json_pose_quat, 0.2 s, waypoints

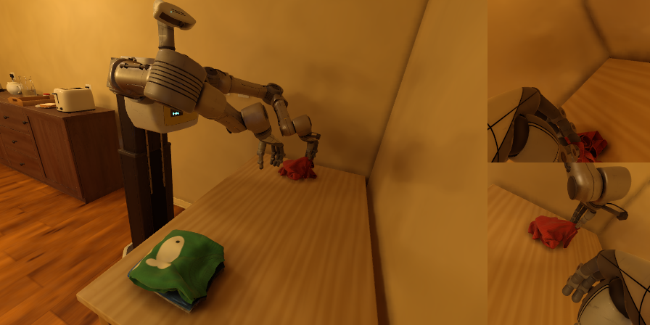R 525 34 963, -1 0 -100, 41 91 0, 53, tips 13 16 134, 25 85 136, 6 85 135, -11 86 131. L 641 404 895, 4 6 -100, -27 -96 -7, 0, tips 19 -49 131, 26 -63 135, 6 -65 136, -11 -59 131. Base. Camera 777 -768 1313, -37 84 -39, 90 43 8
{"right": {"position": [0.525, 0.034, 0.963], "rotation": [0.003, -0.211, -0.978, 0.000], "gripper": 0.053, "thumb": [0.013, 0.016, 0.134], "index": [0.025, 0.085, 0.136], "middle": [0.006, 0.085, 0.135], "ring": [-0.011, 0.086, 0.131]}, "left": {"position": [0.641, 0.404, 0.895], "rotation": [0.033, -0.990, 0.138, -0.013], "gripper": 0.000, "thumb": [0.019, -0.049, 0.131], "index": [0.026, -0.063, 0.135], "middle": [0.006, -0.065, 0.136], "ring": [-0.011, -0.059, 0.131]}, "base": [0.000, 0.000, 0.000]}

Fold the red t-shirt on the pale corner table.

{"right": {"index": [0.025, 0.085, 0.135], "middle": [0.006, 0.086, 0.135]}, "left": {"position": [0.643, 0.402, 0.926], "rotation": [0.032, -0.985, 0.165, -0.028], "thumb": [0.021, -0.070, 0.121], "index": [0.023, -0.047, 0.129], "middle": [0.006, -0.055, 0.132], "ring": [-0.011, -0.058, 0.131]}}
